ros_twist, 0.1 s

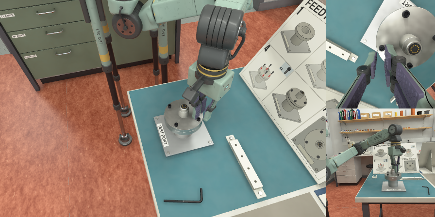R 690 139 105, 0 0 -100, -79 -61 0, 13. Base. Camera 1042 -25 591, -62 10 -78, 19 98 -2

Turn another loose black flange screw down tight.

twist: {linear: {x: 0.011, y: -0.088, z: 0.000}, angular: {x: 0.00, y: 0.00, z: 0.00}}
gripper: {position: 0.012}
cmd_vel: {linear: {x: 0.000, y: 0.002}, angular: {z: 0.01}}
